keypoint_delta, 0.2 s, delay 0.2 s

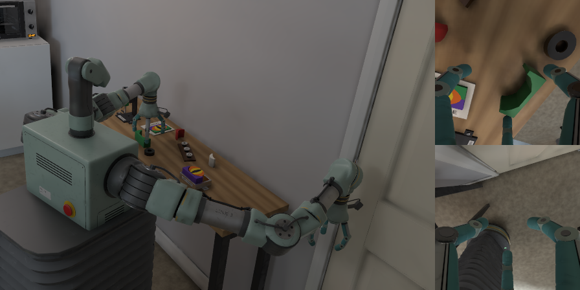R 428 878 1153, -3 100 2, -12 2 -99, 70, tips 0 -43 147, 38 22 147, -37 22 147. L -201 929 1855, 0 100 0, 6 0 -100, 123, tips 0 70 146, 60 -35 146, -60 -35 147. Base. Camera 971, 5 46 89, 99 -11 0

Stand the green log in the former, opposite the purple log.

R500500500500500504499500495t500500500i499500500m500500500 L500504500499500508500500493t500491501i501500500m509505500 B500500500
